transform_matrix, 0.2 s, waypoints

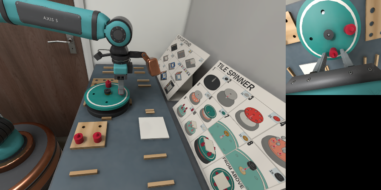R 688 -307 102, 0 0 -100, 35 94 0, 44. Base. Camera 526 -763 422, 41 69 -59, 88 -46 7
matrix: -0.937 0.350 0.001 0.688 0.350 0.937 0.000 -0.307 -0.001 0.001 -1.000 0.102; gripper: 0.044
base: 0.000 0.000 0.000

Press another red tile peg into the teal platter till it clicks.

matrix: -0.937 0.350 0.002 0.682 0.350 0.937 0.000 -0.313 -0.002 0.000 -1.000 0.128
